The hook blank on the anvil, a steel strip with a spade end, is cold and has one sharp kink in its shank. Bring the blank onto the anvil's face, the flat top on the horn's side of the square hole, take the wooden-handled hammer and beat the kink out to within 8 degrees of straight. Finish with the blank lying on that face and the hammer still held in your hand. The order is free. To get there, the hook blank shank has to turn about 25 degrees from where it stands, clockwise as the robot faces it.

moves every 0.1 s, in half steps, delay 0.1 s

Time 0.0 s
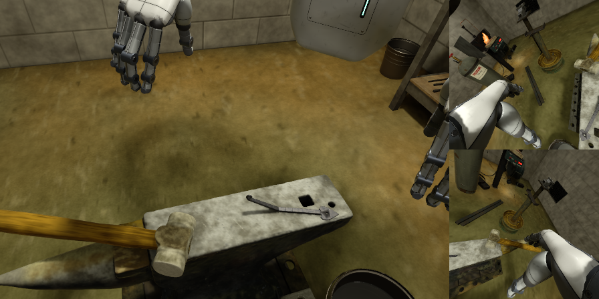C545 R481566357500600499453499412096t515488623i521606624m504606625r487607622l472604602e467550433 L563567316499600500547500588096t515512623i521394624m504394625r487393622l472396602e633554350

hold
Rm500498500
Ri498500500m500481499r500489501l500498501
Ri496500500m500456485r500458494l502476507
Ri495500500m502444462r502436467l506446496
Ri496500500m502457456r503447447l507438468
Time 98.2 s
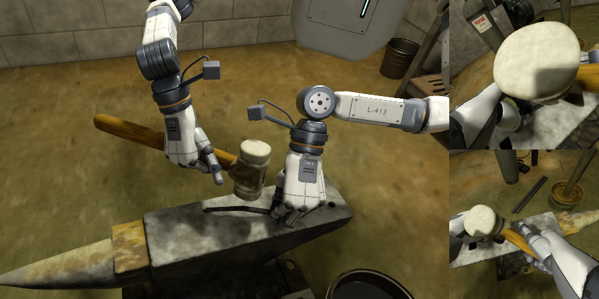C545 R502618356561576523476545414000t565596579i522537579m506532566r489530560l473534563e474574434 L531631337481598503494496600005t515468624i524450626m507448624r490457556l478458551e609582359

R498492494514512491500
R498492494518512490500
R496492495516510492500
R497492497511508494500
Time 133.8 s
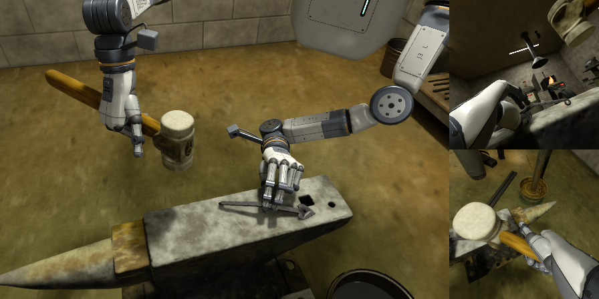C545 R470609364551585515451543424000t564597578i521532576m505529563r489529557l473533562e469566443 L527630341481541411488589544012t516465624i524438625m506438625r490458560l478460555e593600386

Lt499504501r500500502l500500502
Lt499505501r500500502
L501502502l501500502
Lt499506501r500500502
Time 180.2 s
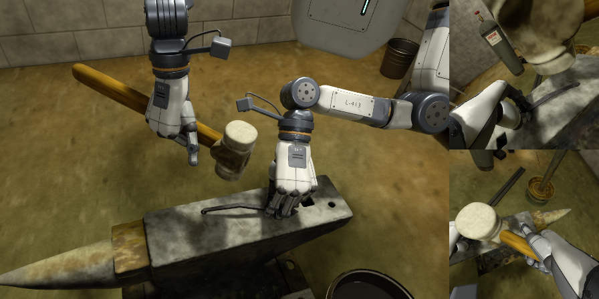C545 R493615363534588533452546426000t564596579i521534579m505530565r489529557l473533562e476573432 L529631340484598486493512599004t515464624i523445625m507445625r490457556l478458551e604597376

R499484498494500494500 L501498502
hold
R494468489490502491500
R495466485487502494500
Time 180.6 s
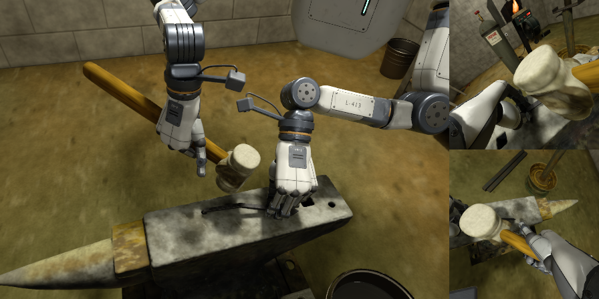C545 R493616363534588534452548426000t564596579i521534578m506531564r489529557l473533562e476573431 L529631340484598487493512599004t515464624i522445625m507445625r490457556l478458551e604597376

hold
hold
R492484490488500489500
R487476486483500482500
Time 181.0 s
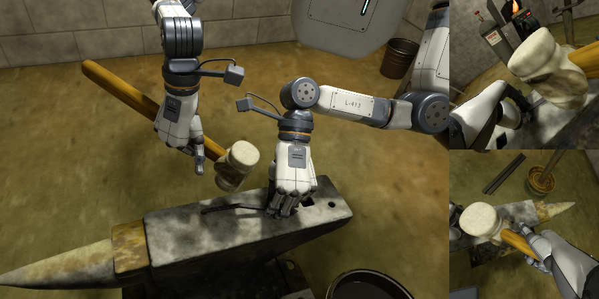C545 R493614363536587534453548426000t564596578i521534578m506531564r489529557l473533562e476573431 L529631340484598486493512599004t515464624i522445625m507445625r490457556l478458551e604597376

R478468478477502476500
R470464474471504472500 Li499510496
R470464474472504474500
R477470480478502478500
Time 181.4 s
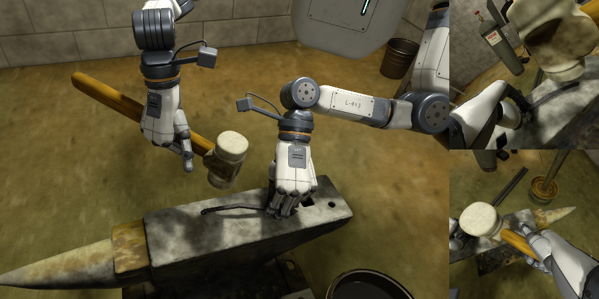C545 R488609358549585522459544420000t564596578i521534578m506531564r489529557l473533562e474572434 L529631340484598486493512599004t515464624i523445625m507445625r490457556l478458551e604597376

R490480489485502486500
R496486495
hold
hold
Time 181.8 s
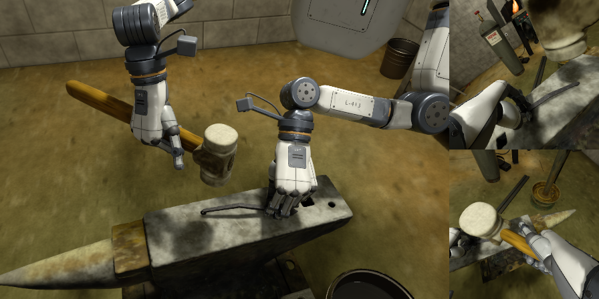C545 R487608356553583518460543419000t564596578i521534578m506531564r489529557l473533562e474572434 L529631340484598486493513599004t515464624i524445625m507445625r490457556l478458551e604597376

R536474482482500470500
R568482471475500458500
R558592491497498503500
R527716523526500557500
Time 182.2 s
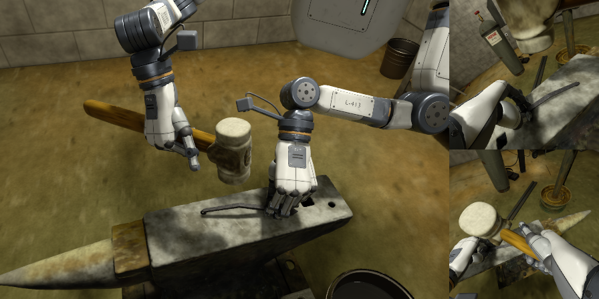C545 R497613352560579513464541416000t565596578i521533577m506530564r489529557l473533562e478577434 L529631340484598486493513599004t515464624i524445625m507445625r490457556l478458551e604597376

R507658527
R497486503493498498500
R491394499486500465500
R490326478473500446500e470462499
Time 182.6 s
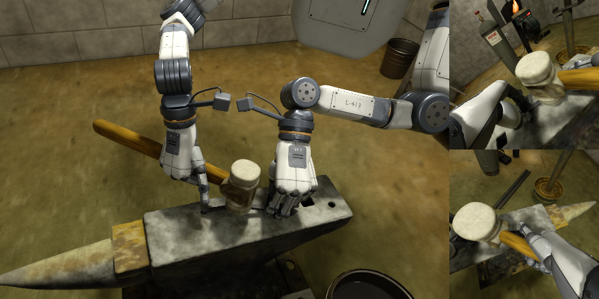C545 R497624355555582518461544419000t564596578i521533577m505530564r488529557l473533562e479580435 L529631340484598486493513599004t515464624i524445625m507445625r490457556l478458551e604597376

R498438488487500487500e487480494
R505648521520500548500e526528483
R507686533530498551500e533540487
R501524508500498506500e504506499
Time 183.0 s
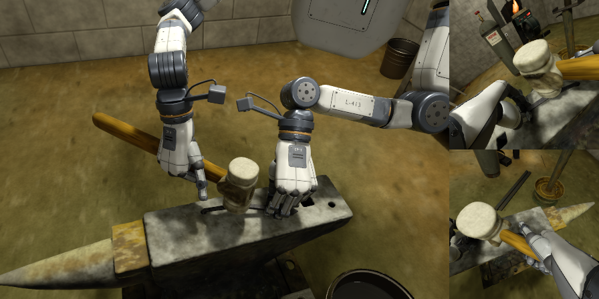C545 R497631354546586520457541420000t566596577i521531574m505529562r488529556l473533562e481581432 L529631340484598486493513599004t515464624i524445625m507445625r490457556l478458551e604597376

R492412503489500472500e477480512
R489330480474502448500e468464505
R498404482481500475500
R503610516514500535500
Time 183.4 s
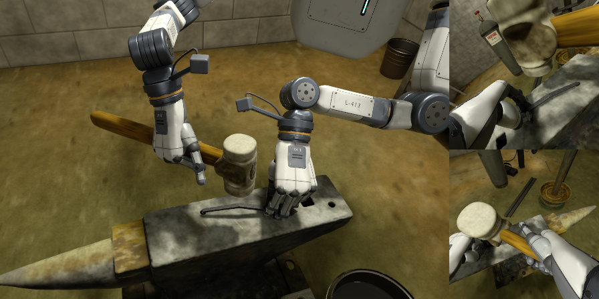C545 R497609351563577510465540415000t565596578i521533576m505530563r488529557l473533562e477576434 L529631340484598486493513599004t515464624i524445625m507445625r490457556l478458551e604597376

R508698535531498555500
R503558514508498516500
R492428503490500478500
R490346482477502451500
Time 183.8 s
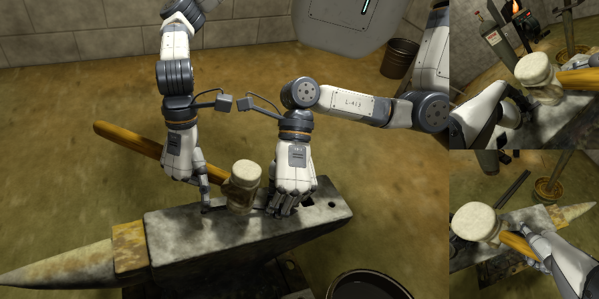C545 R497627356552583520460544420000t564597578i521533577m505530563r488529557l473533562e480580434 L529631340484598486493513599004t515464624i524445625m507445625r490457556l478458551e604597376

R497374478478500465500
R503568508508500525500
R506700532530500557500
R503596520513498525500
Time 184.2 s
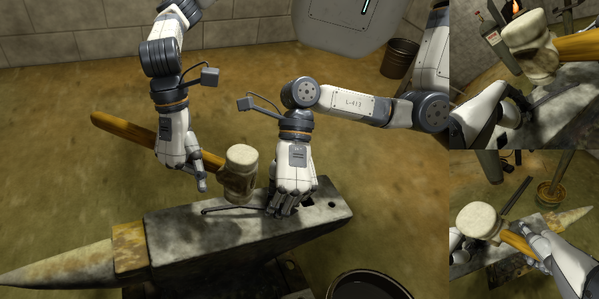C545 R497631354547586520457542420000t565596578i521531574m505529562r488529556l473533562e481581433 L529631340484598487493512599004t515464624i524445625m507445625r490457556l478458551e604597376

R494442502490498484500e481482506
R491360486479500456500e468466506
R496348476475502456500
R503518501501500508500
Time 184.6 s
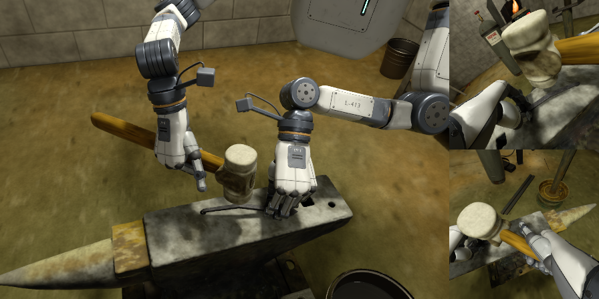C545 R497610352564576511466541416000t564596578i521533577m505530563r488529557l473533562e477577434 L529631340484598486493513599004t516464624i524445625m507445625r490457556l478458551e604597376

R506692530529500556500
R504632524518498536500
R497462499491498492500
R491376492483500461500
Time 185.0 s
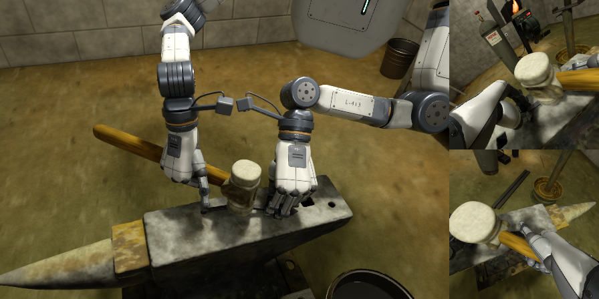C545 R497629356549585520459543420000t564597578i521532576m505529563r488529556l473533562e480581434 L529631340484598486493513599004t516464625i524445625m507445625r490457556l478458551e604597376

R494332475473500450500
R500478494492500496500
R506676525524500553500e530534483
R506662530e527532485
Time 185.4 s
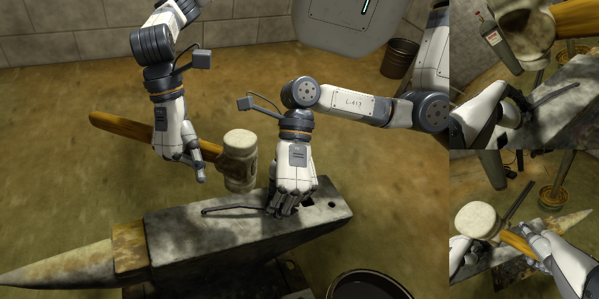C545 R497629355549585521458544421000t564597578i521533576m505530563r488529557l473533562e480580433 L529631340484598486493513599004t516464625i524445625m507445625r490457556l478458551e604597376

R496486501494500500500e494496500
R464406512497500491500e470466504
R433344508e456436496
R445364506e466444493
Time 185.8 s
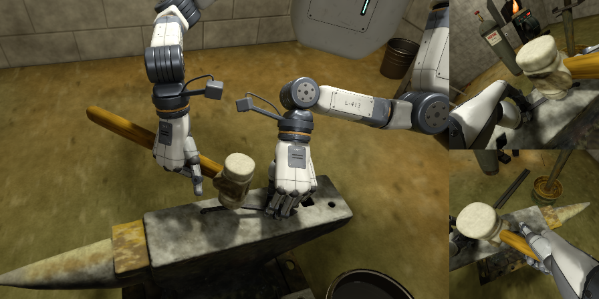C545 R491615356549585520458543420000t564596578i521533577m505530563r488529557l473533562e476574434 L529631340484598486493512599004t516464624i524445625m507445625r490457556l478458551e604597376

R477438506495500497500e486476496
Re499496496 Lt502480492i498509496
hold
hold
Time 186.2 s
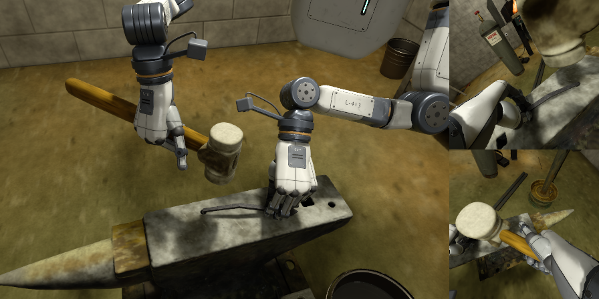C545 R488608357548585521458543420000t564596578i521533577m505530563r488529557l473533562e474572433 L529631340484598486493512599004t516464624i524445625m507445625r490457556l478458551e604597376

R528484478482500470500
R555502462474500454500
R547608484497500499500
R522722520527500554500
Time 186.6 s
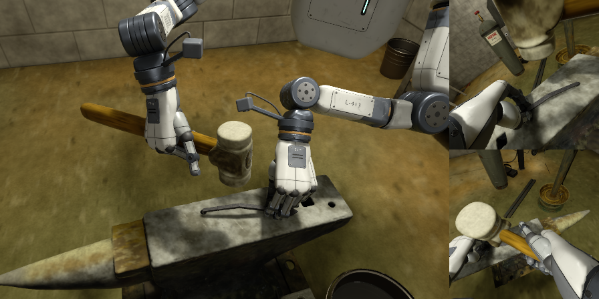C545 R496616352557580516463543418000t565596578i521533576m505530563r488529557l473533562e478577432 L529631340484598486493513599004t516464624i524445625m507445625r490457556l478458551e604597376

R509658527521500544500
R499494509496496499500e492498507
R492406503488498470500e472478511
R490338482476500453500e467462507
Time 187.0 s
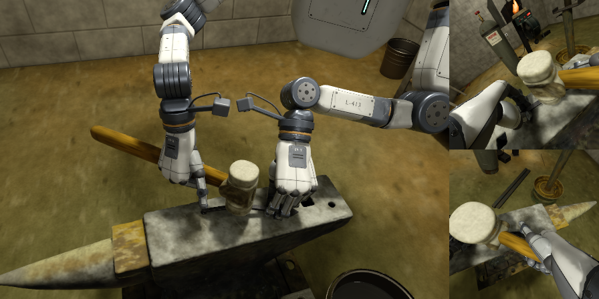C545 R496626354553583520460544420000t564597578i521533577m505530564r488529557l473533561e480580433 L529631340484598486493513599004t515464624i524445625m507444625r490457556l478458551e604597376

R499442490490500489500
R505648521522500547500
R509684533530498551500
R503522508501498508500
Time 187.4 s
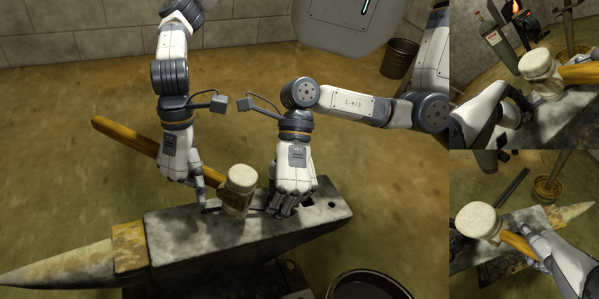C545 R496632352545587520456541420000t566597577i521530573m504528561r488529556l473534562e481580431 L529631340484598486493513599004t515464624i524444625m507444625r490457556l478458551e604597376

R494426508492498475500
R489344487480500452500
R495410485486500477500
R504608513515498537500
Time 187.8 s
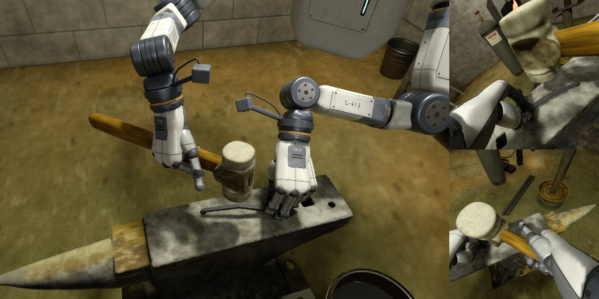C545 R496612351560579512464541416000t565596578i521533576m505530563r489529557l473533562e478577433 L529631340484598486493513599004t515464624i524444625m507444625r490457556l478458551e604597376

R507696533532498557500
R503558514508498516500e508510493
R497442509495498480500e480482509
R490360491481500456500e470470510
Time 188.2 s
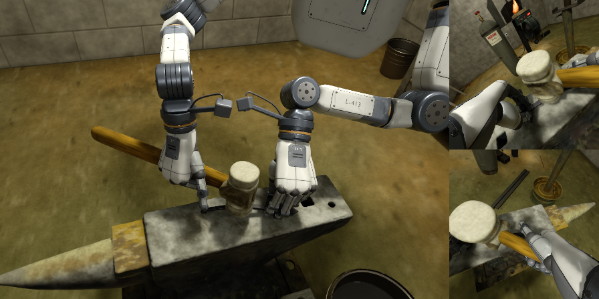C545 R496629355550584521459544420000t564597578i521532576m505529563r488529556l473533562e480580433 L529631340484598486493513599004t515464624i524445625m507444625r490457556l478458551e604597376

R494384483481500468500e479474501
R503566508509500527500
R506698532531500559500
R505594520513498527500
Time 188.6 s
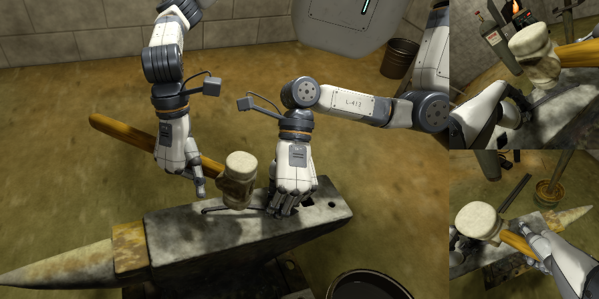C545 R496632353545587520455541421000t566597577i521530573m505528562r488529556l473534562e481580431 L529631340484598486493513599004t515464624i524445625m507444625r490457556l478458551e604597376

R495458510495498485500
R489374493484500459500 Lt502481493i498509497m498509495
R492360482478500461500
R503520501502498512500
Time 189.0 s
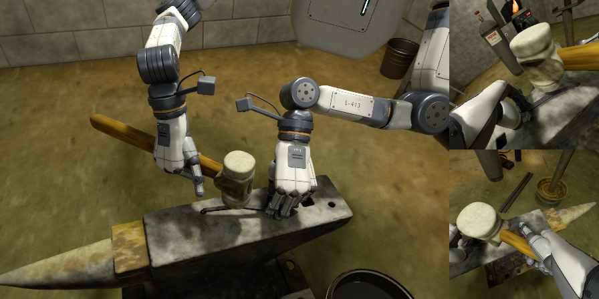C545 R496613351561578513464542416000t564597578i521533577m505530563r489529557l473533562e478577433 L529631340484598486493513599004t515464624i523444625m506444625r490457556l478458551e604597376

R508690529530498557500
R506628523520498535500e525526485
R496470508495498491500e487490504
R491388497486500465500e470472510
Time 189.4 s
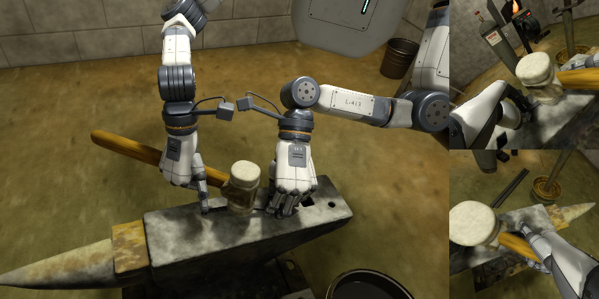C545 R497630354548585521458543420000t565597578i521531575m504529562r488529556l473533562e480580432 L529631340484598486493513599004t515464624i523445625m505445624r490457556l478458551e604597376

R489344480476500455500
R500480494494500500500
R506676523525500555500
R508664529
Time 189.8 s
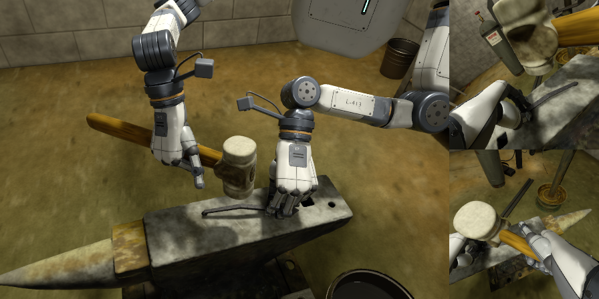C545 R496631354547586521456543421000t565597578i521531575m505529563r488529557l473533562e481580431 L529631340484598486493513599004t515464624i523444625m505445624r490457556l478458551e604597376

R499492504496496499500
R492404503489498468500
R490338482477500451500
R500444487490500489500
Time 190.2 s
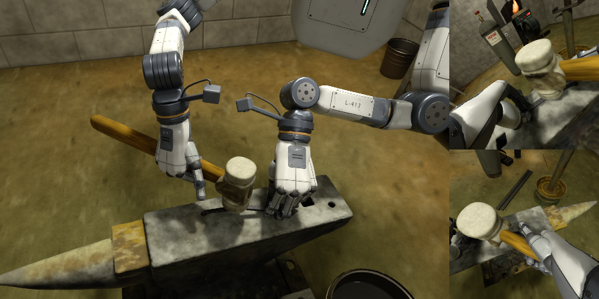C545 R496615352561578515464543417000t564597578i521533577m505530564r489529557l473533562e478577433 L529631340484598486493513599004t515464624i523444625m505445624r490457556l478458551e604597376

R506650519523500549500e528526478
R506684532530498551500e533536480
R498520507498498507500e500504500
R472424518499500490500e472474511
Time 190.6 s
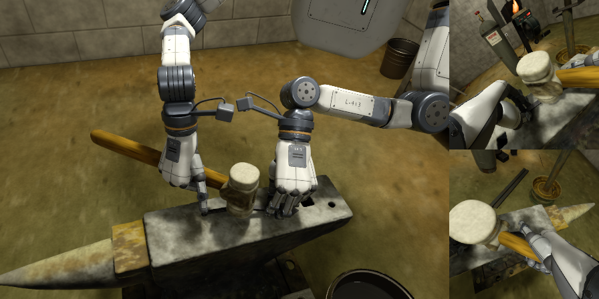C545 R497631354546586520457542420000t565597577i521530574m504529562r488529556l473533562e481580432 L529631340484598486493513599004t515464624i523444625m505445624r490457556l478458551e604597376

R435344514497500492500e454438501
R437338502e461436492 Lt501480492
R470412504e482466491
R493482504499500496500e495492497
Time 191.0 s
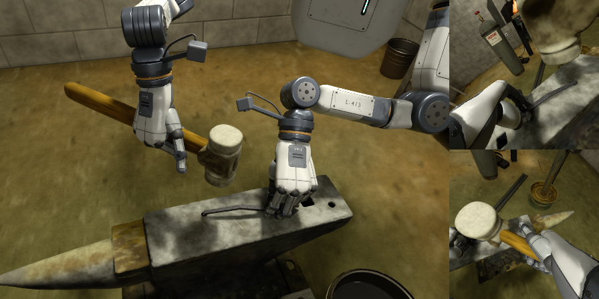C545 R487607356548585521458543420000t564596578i521533577m505530563r489529557l473533562e474571432 L529631340484598486493513599004t515464624i523444625m505445624r490457556l478458551e604597376

Re499496498
hold
hold
R504492494491500492500
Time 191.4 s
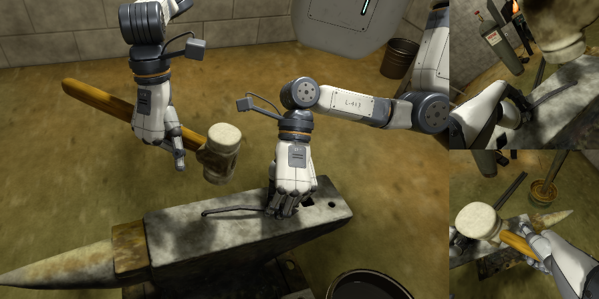C545 R487607356548585522458544421000t564597578i521533577m505530563r489529557l473533562e474570432 L529631340484598486493513599004t515464624i523444625m505445624r490457556l478458551e604597376

R533492478479500469500 Li498510496m501508497
R561512469474500454500
R552616491496502499500
R529722524525502555500
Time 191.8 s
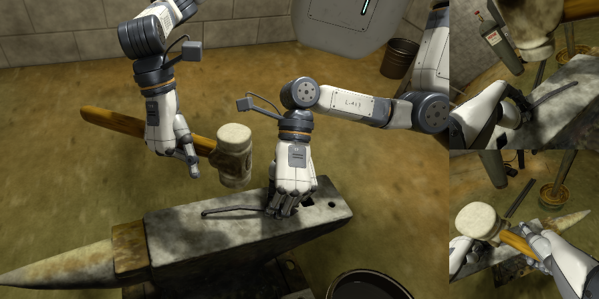C545 R496617351557580515462542418000t565596578i521532576m505530563r489529557l473533562e478577432 L529631340484598486493513599004t515464624i523444625m507444625r490457556l478458551e604597376

R511666532522498547500
R501524515501496508500
R496428506494498475500e475480508
R489338487481498449500e465460503
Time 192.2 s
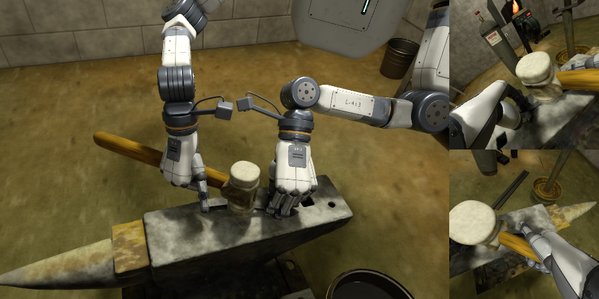C545 R497629354552583519459544420000t564597578i521532577m505529563r488529556l473533562e480580433 L529631340484598486493513599004t514463624i523445625m507444625r490457556l478458551e604597376

R496426487489500485500e487480494
R508628518518498547500e528526478
R509694539534498556500e540542480
R501550515506498517500e509512495
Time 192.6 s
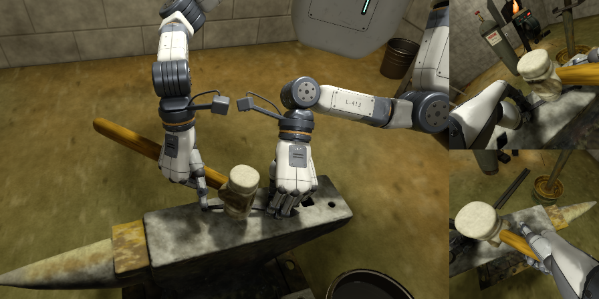C545 R497633352545587519455540420000t566597577i521529573m504528561r488529556l473534563e482581431 L529631341484598486493513599004t513463624i523445625m507444625r490457556l478458551e604597376

R496448512496498482500e481488513 Lt504481493m498509495
R488348489481498451500e467466509
R493398485485500473500
R506590513512498536500
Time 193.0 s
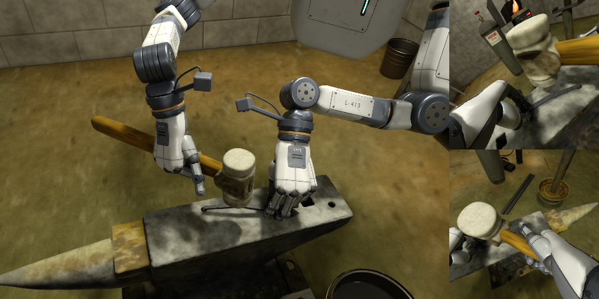C545 R497613350561578511464540416000t565596578i521533576m505530563r489529557l473533562e478577433 L529631340484598486493513599004t514464624i523445625m506444625r490457556l478458551e604597376

R509702539535498560500
R505586520513498525500
R499468515500496487500
R491366492485498456500
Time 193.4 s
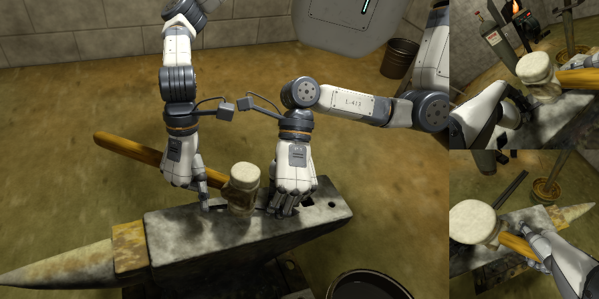C545 R497631354549585520458543420000t565597578i521531575m505529562r488529556l473533562e481581433 L529631340484598486493513599004t514464624i523445625m505444625r490457556l478458551e604597376

R492374484482500466500
R503544503506498523500
R508698537532498559500e538538476
R505620526518498534500e521524489
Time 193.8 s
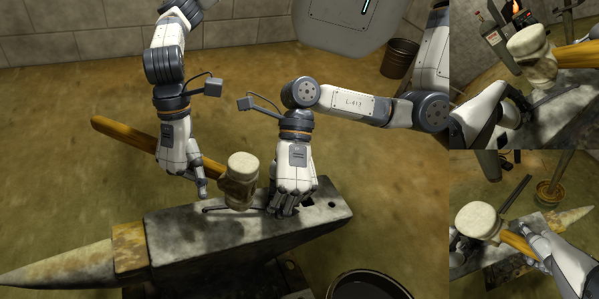C545 R497632352545587520455541421000t566597577i521530573m505528561r488529556l473534562e482581431 L529631340484598486493513599004t514464624i523445625m505445625r490457556l478458551e604597376

R497486516500498494500e490496508
R491386499487498462500e470474512
R490354484480500458500e472466503
R501502497499500509500e502498487
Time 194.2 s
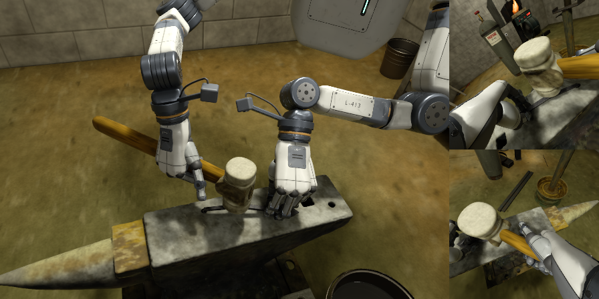C545 R497615351561578513464542417000t564596578i521533577m505530564r489529557l473533562e478577433 L529631340484598486493513599004t514464624i523445625m505444625r490457556l478458551e604597376

R508684531530498557500
R506650532525498542500
R499504515501496502500
R494406502489498468500
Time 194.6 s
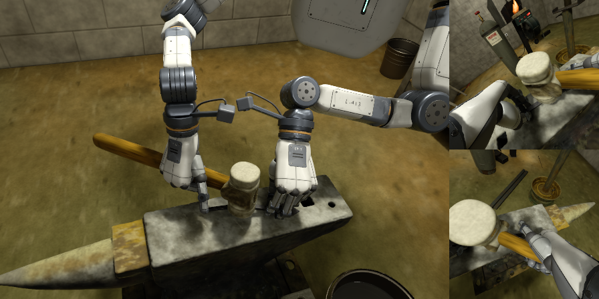C545 R497632354547586519457541420000t565597577i521529573m504528562r488529556l473534562e481581432 L529631341484598486493513599004t514464624i523445625m505445624r490457556l478458551e604597376

R488340483480498452500
R496460489494500496500
R508662525525498555500e533528474
R508676537529498549500e534534482
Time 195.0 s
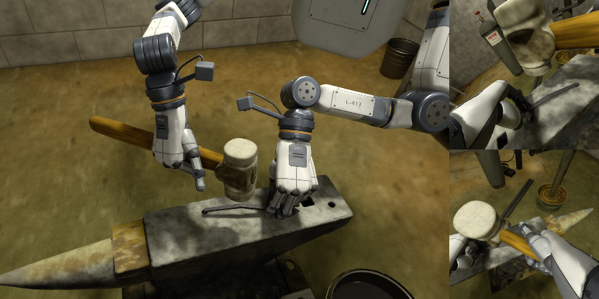C545 R497632353547586521456543421000t565597577i521531575m505529562r488529557l473533562e481580431 L529631340484598486493513599004t515464624i523445625m505445624r490457556l478458551e604597376

R498522511501496510500e500504500
R491424505494498475500e476482510
R487336486478500448500e467464507
R494428487488502483500e485480494
